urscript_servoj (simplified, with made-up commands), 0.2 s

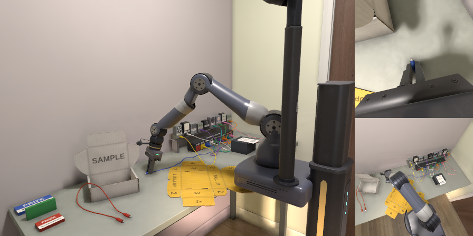R joints -23 65 64 20 41 -63, 594 282 14, 9 28 -96, 95 -31 0, 10. Torso joints 530. Base. Camera -400 1043 549, 70 -69 -20, -71 -70 -4
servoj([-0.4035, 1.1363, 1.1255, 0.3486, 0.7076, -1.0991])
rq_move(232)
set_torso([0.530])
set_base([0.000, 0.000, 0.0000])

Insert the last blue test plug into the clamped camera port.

servoj([-0.4002, 1.0882, 1.1479, 0.3389, 0.7325, -1.0891])
rq_move(255)
set_base([0.000, 0.000, 0.0001])
